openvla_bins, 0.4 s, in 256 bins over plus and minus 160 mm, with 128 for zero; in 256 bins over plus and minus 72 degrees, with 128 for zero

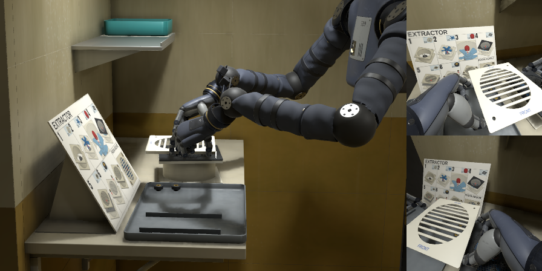R -35 -2 1969, -2 92 -38, -100 -2 0, 57, tips 12 -2 124, 13 95 126, 6 44 72, -10 40 64, -21 39 58. L -34 41 1772, -3 68 73, 100 2 2, 54, tips 12 0 124, 13 -95 125, 6 -44 73, -10 -40 65, -22 -39 58. Camera 563, 1 -98 -21

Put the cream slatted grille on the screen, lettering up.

129 123 147 128 127 128 149 128 128 128 128 128 128 128 128 128 128 128 128 128 128 128 130 123 146 128 127 127 144 128 128 128 128 128 128 128 128 128 128 128 128 128 128 128
